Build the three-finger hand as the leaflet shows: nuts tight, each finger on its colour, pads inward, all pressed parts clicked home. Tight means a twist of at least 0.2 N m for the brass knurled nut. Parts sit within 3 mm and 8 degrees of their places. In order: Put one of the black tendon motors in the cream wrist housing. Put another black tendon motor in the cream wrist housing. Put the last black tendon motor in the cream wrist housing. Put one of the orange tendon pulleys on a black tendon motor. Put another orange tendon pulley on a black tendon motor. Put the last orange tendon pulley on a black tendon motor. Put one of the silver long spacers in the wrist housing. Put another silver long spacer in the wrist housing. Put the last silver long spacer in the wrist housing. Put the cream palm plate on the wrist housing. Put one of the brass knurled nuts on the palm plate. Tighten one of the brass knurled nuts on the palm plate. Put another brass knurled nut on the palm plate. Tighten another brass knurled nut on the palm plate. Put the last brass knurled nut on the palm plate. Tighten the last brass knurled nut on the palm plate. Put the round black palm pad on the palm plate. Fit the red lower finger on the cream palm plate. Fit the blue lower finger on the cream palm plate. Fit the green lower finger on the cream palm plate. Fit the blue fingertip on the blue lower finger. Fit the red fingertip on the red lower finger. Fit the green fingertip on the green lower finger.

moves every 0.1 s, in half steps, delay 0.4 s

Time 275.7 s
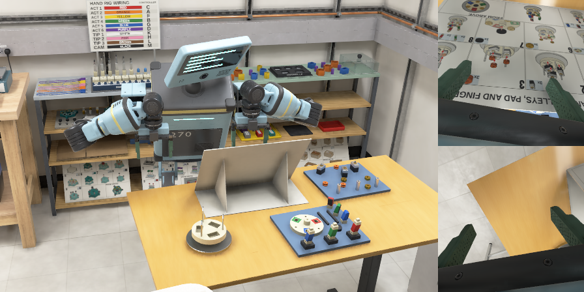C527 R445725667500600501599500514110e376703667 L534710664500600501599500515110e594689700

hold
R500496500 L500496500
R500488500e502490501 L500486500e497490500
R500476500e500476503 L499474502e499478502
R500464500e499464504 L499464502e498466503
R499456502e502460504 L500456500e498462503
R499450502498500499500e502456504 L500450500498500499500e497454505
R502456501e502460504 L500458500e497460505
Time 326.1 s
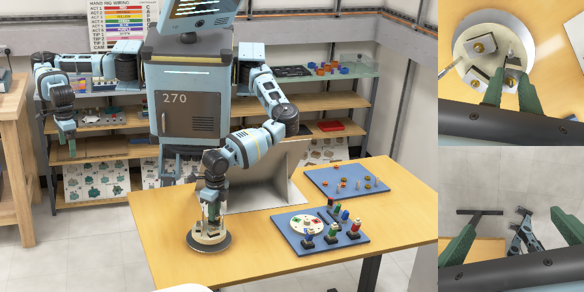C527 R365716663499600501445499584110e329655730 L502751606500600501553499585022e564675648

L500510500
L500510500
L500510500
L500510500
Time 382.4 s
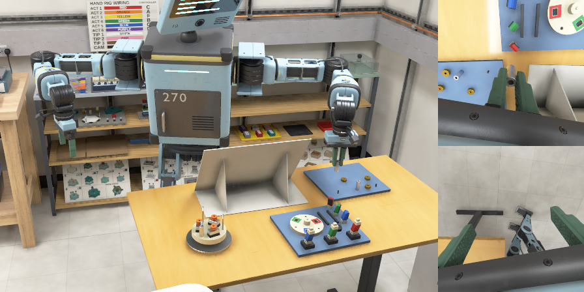C527 R365716663499600501445499584110e329655730 L606719645500600500400500494014e622654720

L381504449e468504403
L380502450499500502500
L379506455
L380510457
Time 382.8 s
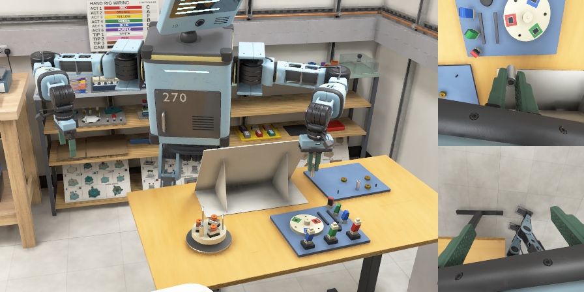C527 R365716663499600501445499584110e329655730 L584719634500600500400500494014e618657700

L380508460
L378510464e431508412
L376514467e421506415
L377514470
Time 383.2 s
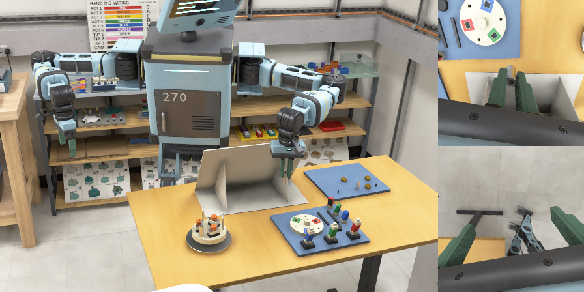C527 R365717663499600501445499584110e329655730 L558720624500600500400500494014e608659679

L375514471
L376520474
L378520475499500502500
L383520478
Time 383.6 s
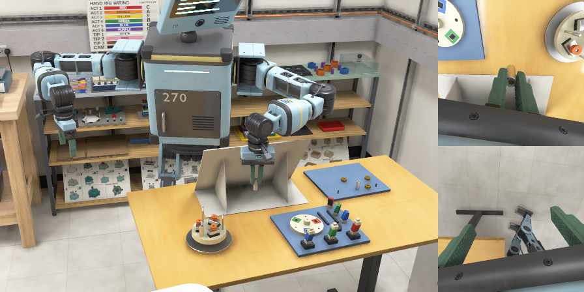C527 R365716663499600501445499584110e329655730 L531723617500600500400500494014e591662661

L404524483
L437530487
L468526494
hold
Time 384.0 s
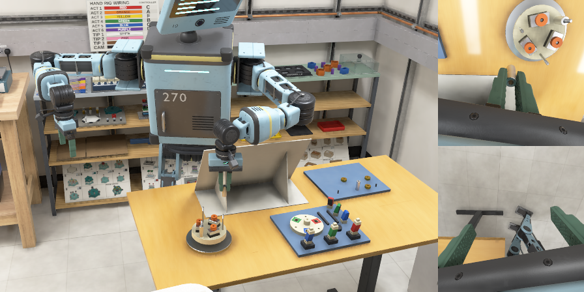C527 R365716663499600501445499584110e329655730 L501727611500600500400500493014e569666648

hold
hold
hold
L500502500
